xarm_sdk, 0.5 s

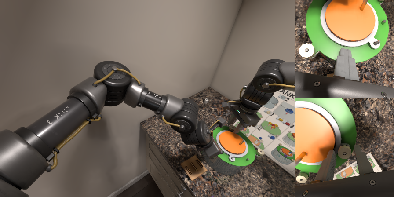R 554 -328 140, 0 0 -100, 96 28 0, 36. L 451 -231 124, 25 -60 -76, -93 -38 0, 0. Base. Camera 131 11 675, 72 9 -69, 13 -99 0
right.set_servo_cartesian([554.3, -327.8, 140.0, 179.8, 0.3, 106.1])
right.set_gripper_position(279)
left.set_servo_cartesian([450.6, -230.5, 124.5, -179.7, -40.2, -68.0])
left.set_gripper_position(0)
base.move(0.0, 0.0, 0.0)

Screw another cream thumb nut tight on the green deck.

right.set_servo_cartesian([554.3, -328.2, 139.8, 180.3, 0.1, 122.4])
right.set_gripper_position(1)
left.set_servo_cartesian([450.7, -230.5, 122.6, -179.7, -39.9, -68.0])
left.set_gripper_position(3)
base.move(-0.1, 0.0, 0.0)
